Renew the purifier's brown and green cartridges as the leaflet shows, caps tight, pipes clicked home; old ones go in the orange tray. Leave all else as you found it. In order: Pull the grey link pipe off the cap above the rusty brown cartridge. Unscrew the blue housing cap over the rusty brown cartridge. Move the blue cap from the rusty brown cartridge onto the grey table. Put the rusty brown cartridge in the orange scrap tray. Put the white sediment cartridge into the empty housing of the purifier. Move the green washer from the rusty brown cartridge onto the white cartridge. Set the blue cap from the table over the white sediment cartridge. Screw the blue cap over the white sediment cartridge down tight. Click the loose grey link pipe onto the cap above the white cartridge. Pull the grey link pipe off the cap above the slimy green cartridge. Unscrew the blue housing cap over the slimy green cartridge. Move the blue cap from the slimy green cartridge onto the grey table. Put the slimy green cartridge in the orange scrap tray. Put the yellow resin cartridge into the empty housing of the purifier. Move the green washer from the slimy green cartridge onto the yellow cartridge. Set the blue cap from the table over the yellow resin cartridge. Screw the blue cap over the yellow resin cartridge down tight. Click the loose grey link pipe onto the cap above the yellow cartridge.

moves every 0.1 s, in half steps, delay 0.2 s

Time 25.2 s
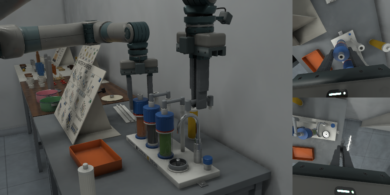C515 R529556423500600500543500410009e469473364 L492583512501600500594500534057e440517580

L496498500500368500500
L496498500500368502500
L496498500500366502500e502498498
L496498500500366500500
L496498500500366500500
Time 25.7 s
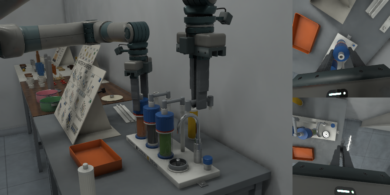C515 R529556423500600500543500410009e469472364 L492583512501600500524500597057e440517580

L496498500500366500500
L496498500500366500500e502498498
L496498500500366500500
L496498500500366500500
L496498498500366500500e500496500
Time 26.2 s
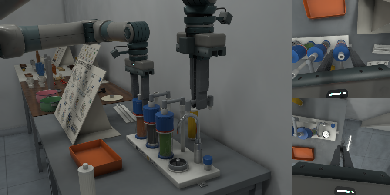C515 R529556423500600500543500410009e469473364 L492583513500600501433500574057e440516580

L496498498500374500510
L496498498500410500508
hold
hold
L498498500500502500500
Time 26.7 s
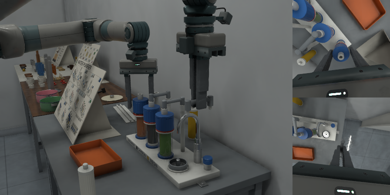C515 R529556423500600500543500410009e469473364 L491583512500600501400500507065e440515580

L498498500500542500500
L498498500500584500500
L500498500498616500500e502502498
L498498500500628500500
L498498500500632500500
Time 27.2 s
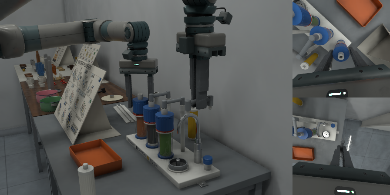C515 R529556423500600500543500410009e469473364 L491583512500600500409500542065e440516580

L498498498500634500500
L498498498500634500500e504504496
L498500498500634500500
L498498500500634500500
L498498500500634500500
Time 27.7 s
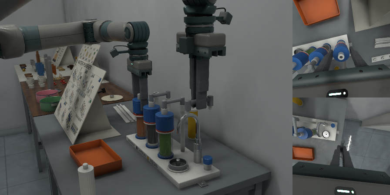C515 R529556423500600500543500410009e469473364 L491583512500600500483500599065e440516580

L498498500500634500500e502500498
L498498498500634500500
L498498498500634500500
L498498498500634500500
L498498500500632500500
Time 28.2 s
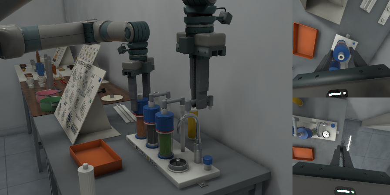C515 R529556423500600500543500410009e469473364 L491583512500600500573500569065e440517580

L498498500500632498500e502504498
L498498500500634498500
L498498500500634500500
L498498498500634500500e504504496
L498498498500634500500
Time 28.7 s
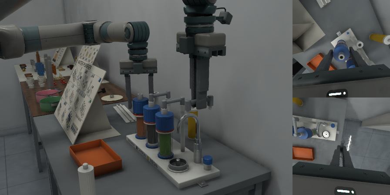C515 R529556423500600500543500410009e469473364 L491583513500600500598500478065e440518580

L498498500500634500500
L498498500500634500500e502502498
L498498500500632500500
L498498500500632500500
L498498500498634500500
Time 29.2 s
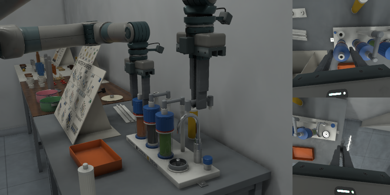C515 R529556423500600500543500410009e469473364 L491583512500600500537500407065e440518580

L498498500498626500500e500502500
L498498500500590500500
L498498500500548500500
hold
hold
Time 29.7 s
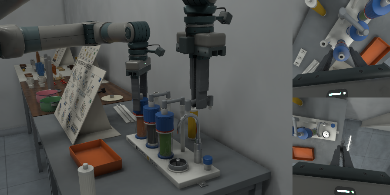C515 R529556423500600500543500410009e469472364 L491583513499600500462500408065e440518580

hold
hold
L498498498500500498460
L498498498500500498460
L498498498500500500460
L498498500500500500490
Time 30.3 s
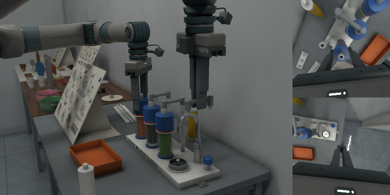C515 R529556423500600500543500410009e469472364 L491583512499600500460500408057e440518580

L498498500500476500490
L498498500500436500490
L498498500500398500500
Re502506506 L498498500500376500500e502498498
L498498500500370500500
L498498500500368500500
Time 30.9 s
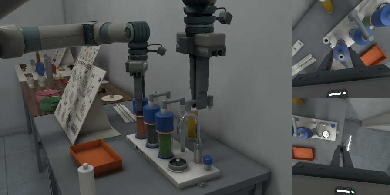C515 R529556423500600500543500410009e469472364 L491583512500600500507500400057e440518580

L498498500500366500500
L498498500500366500500e502496498
Re506512504 L498498500500366500500
L498498500500366500500
L498498500500366500500e502498498
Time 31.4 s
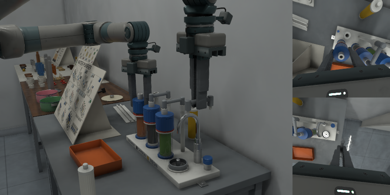C515 R529556423500600500543500410009e469472364 L491582512500600499586500449057e440517580

L498498502500366500500
L498498502500366502500
L496498502500366502500
L496498502500366502500e502496498
L496498502500366502500
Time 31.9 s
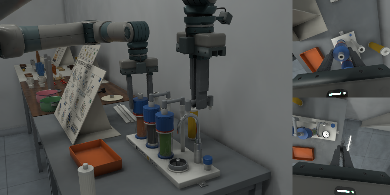C515 R529556423500600500543500410009e469473364 L492582512501600500590500543057e440517580

L496498500500366502500
L496498500500366502500
L496498500500366500500e502500498
L496498500500366500500
L496498500500366500500e500494500
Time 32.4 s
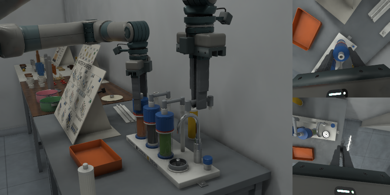C515 R529556423500600500543500410009e469473364 L492582512501600500514500599057e440516580

L496498500500366500500
L496498500500368500500
L496498500500368500500e500498500
L496498498498366500500
L496498498500366500500
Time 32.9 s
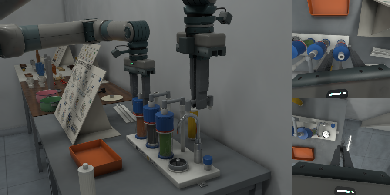C515 R529556423500600500543500410009e469473364 L492582513500600501426500568057e440515580

L496498498500390500510
L496498498500432500508
hold
hold
L498498500498520500500e500498500
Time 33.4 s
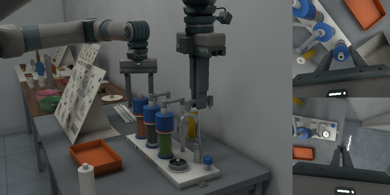C515 R529556423500600500543500410009e469473364 L491582512500600501400500506065e440515580

L498498500498564500500
L498498500500602500500
L498498498500624498500
L498498498500632500500e502504498
L498498500500632500500
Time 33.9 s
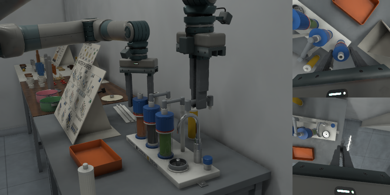C515 R529556423500600500543500410009e469473364 L491582512500600500414500550065e440515580

L498498500500634500500
L498498500500634500500
L498498500500634500500e502500498
L498498498500634500500
L500498498500634500500
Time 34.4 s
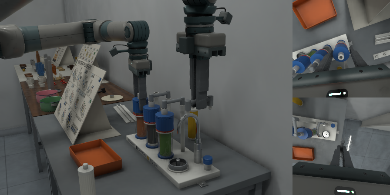C515 R529556423500600500543500410009e469473364 L491582513500600500493500600065e440516580

L498498498500634500500
L498498500500632498500
L498498500500632498500e502502498
L498498500500634500500
L498498498500634500500
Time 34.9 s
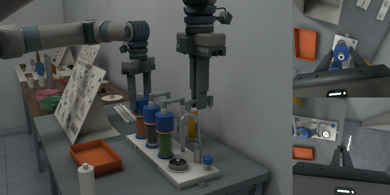C515 R529556423500600500543500410009e469473364 L491582513500600500579500562065e439517580

L498498498500634500500
L498498498500634500500e504504496
L498498500500634498500
L498498500500634498500
L498498500500632500500e502500498
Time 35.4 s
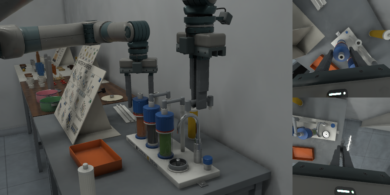C515 R529556423500600500543500410009e469473364 L491582512500600500595500469065e440517580

L498498500500632500500
L498498500500634500500
L498498498500634500500
L498498500500634500500
L498498500500634500500e502502498
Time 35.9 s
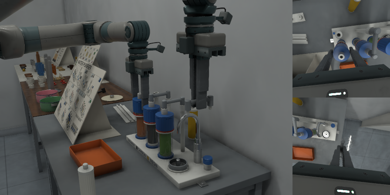C515 R529556423500600500543500410009e469473364 L491582512499600500527500404065e440518580

L498498500500610500500
L498498500500568500500
hold
hold
hold
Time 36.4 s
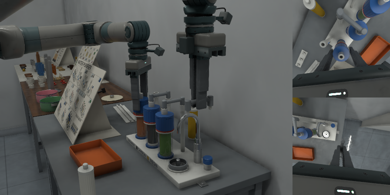C515 R529556423500600500543500410009e469473364 L491582513499600500461500408065e440518580

hold
L498498498500500500460
L498498498500500500460
L498498498500500500460
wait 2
L498498500500500500460
L498498500500494500490
L498498500500456500490
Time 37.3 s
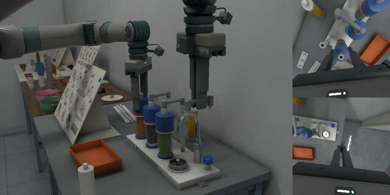C515 R529556423500600500543500410009e469473364 L491582512499600500460500408057e440518580

L498498500500414498490
L498498500500382498500e500500500
L498496500500370500500
L498496500500366500500
L498496500500364500500e500496500
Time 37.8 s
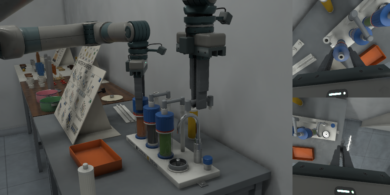C515 R529556423500600500543500410009e469473364 L491582512499600500507500400057e440518580

L498496500500364500500
L498496500502364500500
L498496500502364500500
L498496500502364500500e502496498
L498496500502364500500
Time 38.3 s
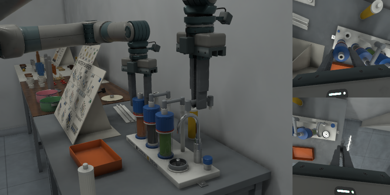C515 R529556423500600500543500410009e469473364 L491582512500600499587500451057e440518580

L498496500502364500500
L496494502502364500500e502494498
L496494502500364500500
L496494502500364502500
R496498500 L496494500500364502500e504494496
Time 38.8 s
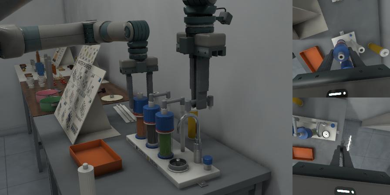C515 R529556423500600500543500410009e469473364 L492582512501600499588500547057e439517580

L496494500500364502500
L496494500500364502500
L496494500500364502500e504494494
L496494500500364502500
L496492500500364502500
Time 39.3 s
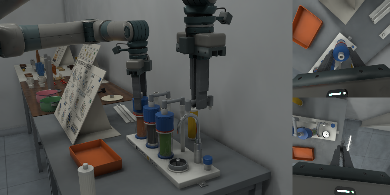C515 R529556423500600500543500410009e469473364 L492582512501600500509500600057e440516580

L496492500500364500500
L496492500500364500500e504492496
L496492500500372500500e504492496
L496492498500408500500e504492496
L498498498500450500500
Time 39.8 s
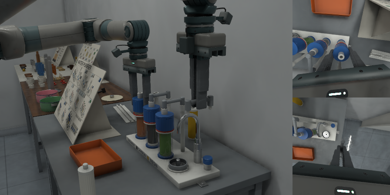C515 R529556423500600500543500410009e469473364 L492581513500600501422500562057e440514580

hold
L498500500
hold
hold
L498492500
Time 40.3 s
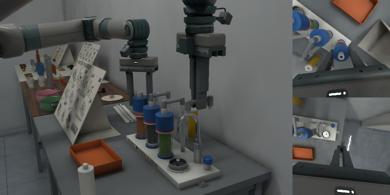C515 R529556423500600500543500410009e469473364 L491581513500600501406500535057e440514580

L498484498
L498468498
L498452498
L498436500
L498430504
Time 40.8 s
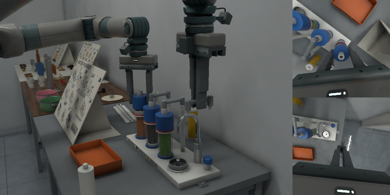C515 R529556423500600500543500410009e469473364 L491577512500600501406500535057e440512580

L499444520
L501462542
L500486570
L502506592
L503534606e451524551
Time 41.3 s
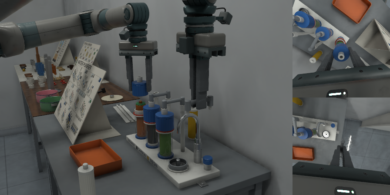C515 R529556423500600500543500410009e469473364 L492567518500600501406500535057e437507583

L503558608e451532549
L502580600e457544543
L504594590e460546537
L503606576
L502610562
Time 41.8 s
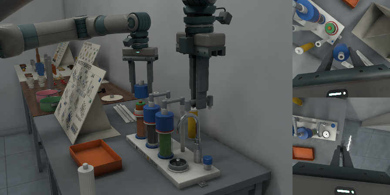C515 R529556424500600500543500410009e469473364 L493579540500600500406500535057e426514593

L499602542
L500588526
L499566512
L498544504
L498524500
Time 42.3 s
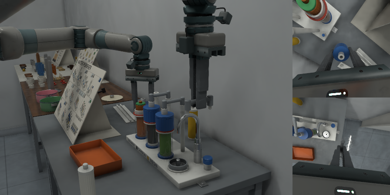C515 R529556424500600500543500410009e469474364 L493600549500600500406500535057e423524596

hold
hold
hold
hold
L498506498
L498518498498500500500
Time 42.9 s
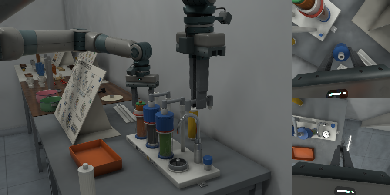C515 R529556424500600500543500410009e469474364 L493604549500600501406500535057e423526596

L498534498
L498544498
L498540498
L498530498e506514494
L498516498e508504494
